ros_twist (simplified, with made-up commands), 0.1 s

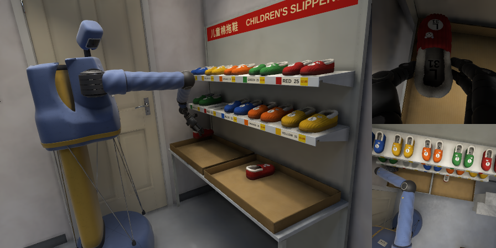R 829 302 124, 49 10 -87, 19 -98 0, 68, tips 0 -46 177, 15 44 178, -15 44 178. Base. Camera 171 -1548 729, 27 93 -26, 95 -31 -9

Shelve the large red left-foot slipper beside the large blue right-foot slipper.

twist: {linear: {x: 0.003, y: -0.001, z: 0.048}, angular: {x: 0.00, y: 0.00, z: 0.00}}
gripper: {position: 0.053}
thumb: {thumb_x: 0.000, thumb_y: 0.000, thumb_z: 0.000}
index: {index_x: 0.000, index_y: 0.000, index_z: 0.000}
middle: {middle_x: 0.000, middle_y: 0.000, middle_z: 0.000}
cmd_vel: {linear: {x: 0.000, y: 0.000}, angular: {z: 0.00}}
